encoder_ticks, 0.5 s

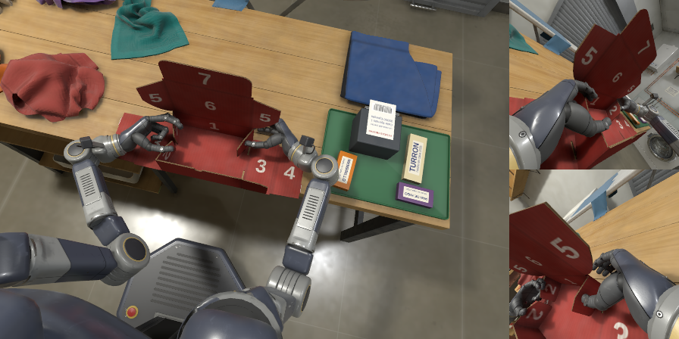R joints 49 28 -44 71 90 -68 4, 539 -141 836, -12 95 -30, 99 10 -10, 55, tips 15 10 124, 21 80 125, 4 80 125, -12 81 122, -27 83 109. L joints -62 30 106 89 59 -96 -22, 457 56 854, -3 -99 -15, -98 5 -17, 52, tips 30 -18 124, 24 -85 125, 10 -85 125, -10 -41 64, -21 -40 58. Torso joints 517. Base. Camera 165 -201 1610, 33 3 -95, 23 -97 5
2609,2369,1542,2858,3067,1273,2088,55,15,10,124,21,80,125,4,80,125,-12,81,122,-27,83,109,1340,2387,3254,3058,2721,956,1799,52,30,-18,124,24,-85,125,10,-85,125,-10,-41,64,-21,-40,58,517,0,0,2048

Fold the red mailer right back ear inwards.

2618,2468,1523,2794,3075,1199,2033,45,16,22,124,21,77,125,4,79,125,-12,81,122,-27,83,109,1343,2383,3260,3039,2719,958,1788,61,15,-9,124,24,-85,125,6,-86,126,-10,-41,64,-22,-40,58,516,0,0,2048
